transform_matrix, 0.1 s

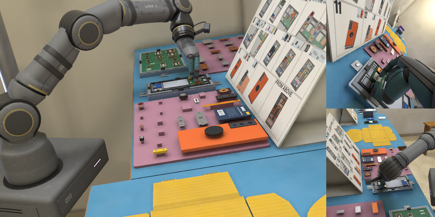R 437 294 23, 4 -12 -99, 34 -93 12, 6, tips 15 26 91, 15 53 92, 5 36 62. Base. Camera 667 -633 352, -32 86 -39, 95 28 -14
matrix: 0.939 0.342 0.043 0.437 0.345 -0.932 -0.115 0.294 0.001 0.123 -0.992 0.023; gripper: 0.006; thumb: 0.015 0.026 0.091; index: 0.015 0.053 0.092; middle: 0.005 0.036 0.062
base: 0.000 0.000 0.000

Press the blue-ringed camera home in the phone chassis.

matrix: 0.939 0.342 0.039 0.428 0.345 -0.932 -0.109 0.275 -0.001 0.116 -0.993 0.044; gripper: 0.017; thumb: 0.014 0.016 0.095; index: 0.015 0.055 0.092
